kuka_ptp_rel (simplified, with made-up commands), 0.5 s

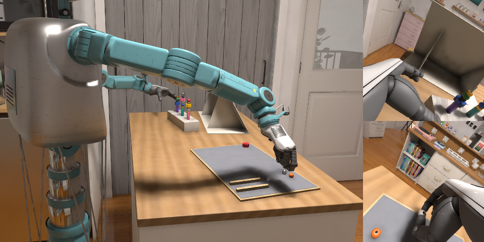R joints 79 64 -100 53 58 -71 120, 447 -697 61, 16 -7 -98, -40 -92 0, 3, tips 18 33 106, 18 58 108, 7 44 65. L joints 52 14 3 35 77 -68 -6, 635 193 94, -8 -92 -37, -99 4 12, 96, tips 15 12 123, 21 -106 124, 4 -106 125. Torso joints 382. Base. Camera -360 -1256 463, 57 77 -27, 81 -59 2

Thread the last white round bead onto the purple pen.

R: PTP_REL {A1 13.69, A2 10.47, A3 5.96, A4 18.47, A5 -5.21, A6 -12.81, A7 -12.32}
R: GRIP(0.0)
